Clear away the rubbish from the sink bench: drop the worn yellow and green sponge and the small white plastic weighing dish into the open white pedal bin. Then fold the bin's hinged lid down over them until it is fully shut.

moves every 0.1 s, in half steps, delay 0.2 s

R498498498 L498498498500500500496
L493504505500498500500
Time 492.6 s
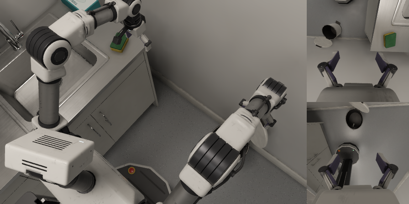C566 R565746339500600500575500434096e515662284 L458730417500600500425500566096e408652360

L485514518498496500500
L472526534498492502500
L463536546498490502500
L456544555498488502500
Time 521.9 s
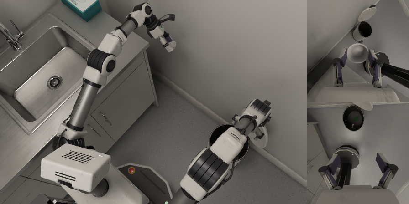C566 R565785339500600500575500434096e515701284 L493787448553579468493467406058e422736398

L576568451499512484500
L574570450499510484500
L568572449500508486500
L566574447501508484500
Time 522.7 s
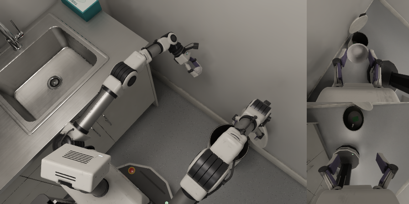C566 R565785339500600500575500434096e515701284 L524818427563566459472469409058e440757392

L552574436503504484500
L550576434503504484500
L546576433505504483500
L542576432505502483500
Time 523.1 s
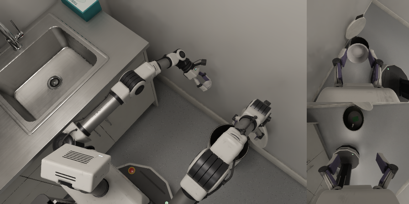C566 R565785338500600500575500434096e515701284 L536835414568560457466474410058e447768387

L541576428505502485500
L540576426505502485500
L538574425505500483500
L536574425507498483500
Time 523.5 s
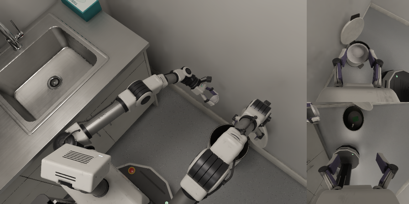C566 R565785338500600500575500434096e515701284 L545851399573553457461482410058e453780380

L532572424507498485500
L528572420509498485500
L528570420509496485500
L523562429509494485500
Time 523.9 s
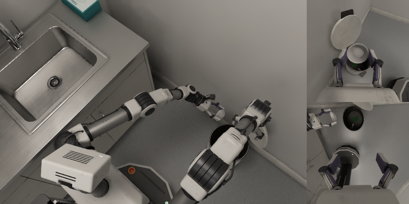C566 R565785338500600500575500434096e515701284 L553867383579547460460490409058e456794371

L517554436508494487500
L511540451506496491500
L506526465503496492500
L502510480
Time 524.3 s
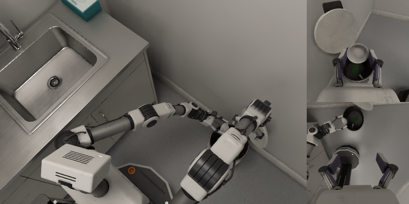C566 R565785338500600500575500434096e515701284 L558880369584542465462498407058e457806363

hold
L494498499
hold
hold
hold
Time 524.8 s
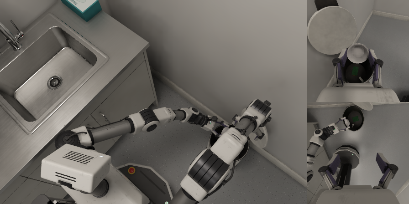C566 R565785338500600500575500434096e515701284 L559881367585541466463500407058e457809361

hold
L491494503
hold
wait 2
R496500499 L494498497
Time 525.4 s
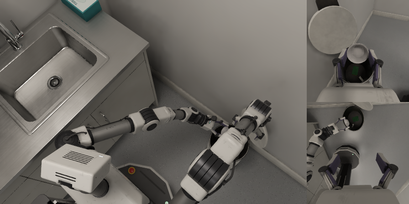C566 R565785338500600500575500434096e515701284 L558881367585541466463500407058e457807361

R496506499e505514505 L494506499e498514500
R498518500e505528505 L496518499e498528500
R498532500e505540505 L496530499e498540500
R498544500e505548507 L496540497e494554497
R498552500e507550507 L496550499e489574492
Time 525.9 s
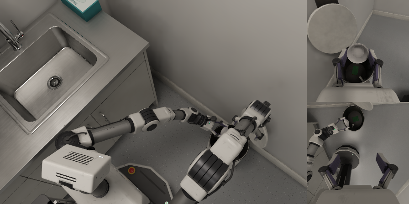C566 R565788338500600500575500434096e515706284 L558885367585541466463500407058e457812361

R496550499e505550507 L496548499e489572492
R496540499e503546505 L496538499e496550497
R496536499e503546505 L496534497e500542500
R498536500e503548505 L496536497e500544500
